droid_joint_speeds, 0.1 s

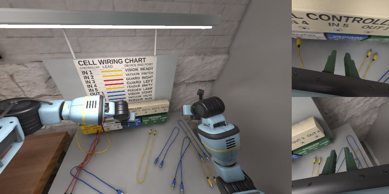R joints 37 13 -12 120 10 -105 18, 513 -238 250, 67 -1 -75, -1 -100 0, 21. L joints 95 28 -105 99 60 -69 81, 520 117 151, 43 1 -90, 2 -100 0, 21. Torso joints 519. Base. Head 0 34. Camera 96 0 642, 83 0 -56, 0 -100 0

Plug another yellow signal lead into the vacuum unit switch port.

[-0.02, 0.00, -0.01, 0.00, -0.01, 0.00, 0.00, 0.81, -0.19, -0.55, -0.05, -0.39, -0.19, 0.25, -0.15, 0.81, 0.003, 0.000, 0.000, 0.00, 0.00, 0.00]
